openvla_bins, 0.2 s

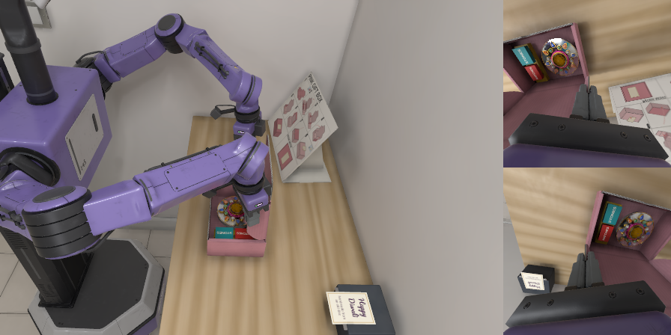R 1 123 839, 5 70 71, -41 -64 65, 6. L -5 -42 1016, 5 75 65, 36 -63 69, 6. Base. Camera 840, 10 -73 -68

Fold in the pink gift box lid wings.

120 126 135 128 165 143 0 120 135 125 127 110 91 0 128 128 128
